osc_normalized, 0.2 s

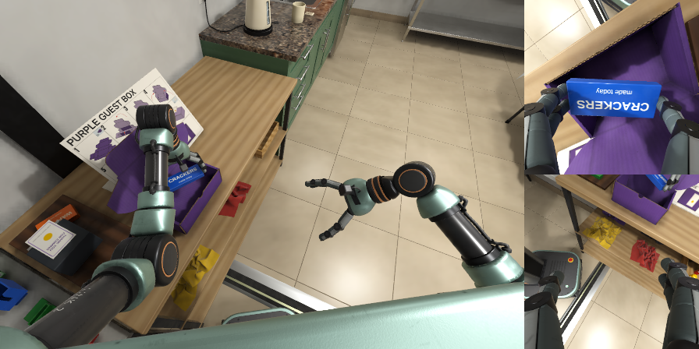R 404 -182 983, 14 67 -73, 98 1 20, 126, tips 0 -74 145, 12 73 147, -12 73 147. L 593 202 932, -1 0 -100, -45 89 0, 113, tips 0 68 146, 12 -63 147, -12 -62 147. Base. Head -7 54. Camera 155 10 1532, 57 -8 -82, -12 -99 1

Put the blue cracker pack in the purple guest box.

[0.000, 0.000, 0.000, 0.000, 0.000, 0.000, -1.00, 0.000, 0.000, 0.000, 0.000, 0.000, 0.000, 0.000, 0.000, 0.000, -0.031, 0.116, -0.086, -0.006, -0.012, 0.033, -0.56, 0.000, 0.000, 0.000, 0.000, 0.000, 0.000, 0.000, 0.000, 0.000, 0.000, 0.000, 0.000, 0.000, 0.000]
